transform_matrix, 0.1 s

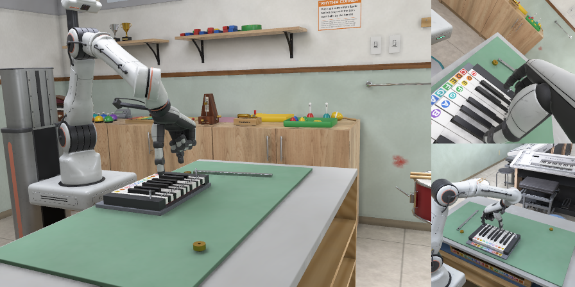R 518 -85 111, 2 4 -100, -7 100 4, 78, tips 21 -4 177, 21 129 178, 9 62 105, -14 57 94, -30 55 85. Base. Camera 1200 -1174 387, -43 89 -17, 90 43 -4
matrix: -0.997 -0.069 0.017 0.518 -0.068 0.997 0.038 -0.085 -0.020 0.037 -0.999 0.111; gripper: 0.078; thumb: 0.021 -0.004 0.177; index: 0.021 0.129 0.178; middle: 0.009 0.062 0.105; ring: -0.014 0.057 0.094; little: -0.030 0.055 0.085
base: 0.000 0.000 0.000

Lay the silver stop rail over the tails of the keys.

matrix: -0.997 -0.069 0.016 0.536 -0.069 0.997 0.043 -0.032 -0.019 0.042 -0.999 0.110; gripper: 0.062; thumb: 0.021 0.009 0.177; index: 0.021 0.117 0.178; ring: -0.014 0.057 0.093
